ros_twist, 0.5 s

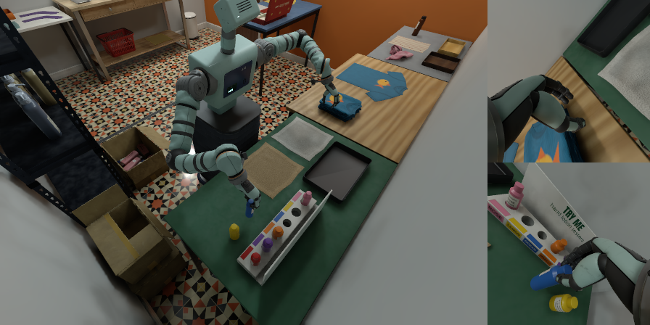R 534 -389 147, 0 0 -100, 100 -2 0, 12, tips 13 26 104, 18 51 105, 3 50 106. L 440 378 126, 0 0 -100, -100 0 0, 39, tips 13 -14 104, 18 -65 105, 4 -65 105. Base. Camera 777 -708 848, -42 48 -77, 74 67 1

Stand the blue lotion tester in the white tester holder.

right_twist: {linear: {x: 0.178, y: 0.105, z: 0.038}, angular: {x: 0.00, y: 0.00, z: 0.00}}
right_gripper: {position: 0.000}
right_thumb: {thumb_x: 0.000, thumb_y: 0.000, thumb_z: 0.000}
right_index: {index_x: 0.000, index_y: 0.000, index_z: 0.000}
right_middle: {middle_x: 0.000, middle_y: 0.000, middle_z: 0.000}
left_twist: {linear: {x: 0.000, y: 0.000, z: 0.000}, angular: {x: 0.00, y: 0.00, z: 0.00}}
left_gripper: {position: 0.039}
left_thumb: {thumb_x: 0.000, thumb_y: 0.000, thumb_z: 0.000}
left_index: {index_x: 0.000, index_y: 0.000, index_z: 0.000}
left_middle: {middle_x: 0.000, middle_y: 0.000, middle_z: 0.000}
cmd_vel: {linear: {x: 0.000, y: 0.000}, angular: {z: 0.000}}
